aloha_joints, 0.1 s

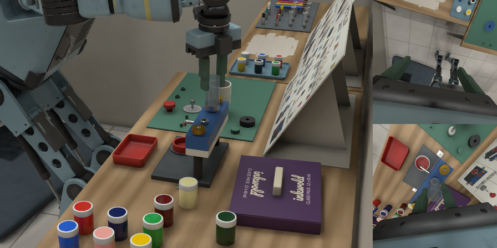R joints 130 55 -96 72 -84 96 -121, 580 -441 186, 0 0 -100, 65 76 0, 31. L joints 152 54 -82 119 127 -109 73, 353 238 357, 0 0 -100, 0 -100 0, 110. Torso joints 387. Camera 849 -1649 703, -23 86 -45, 96 26 1
[2.660, 0.937, -1.428, 2.076, 2.211, -1.910, 1.279, 1.00, 2.274, 0.955, -1.672, 1.265, -1.474, 1.669, -2.118, 0.28, 0.387]

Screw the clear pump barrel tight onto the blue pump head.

[2.652, 0.939, -1.433, 2.081, 2.205, -1.904, 1.278, 1.00, 2.268, 0.952, -1.686, 1.258, -1.465, 1.658, -1.648, 0.22, 0.390]
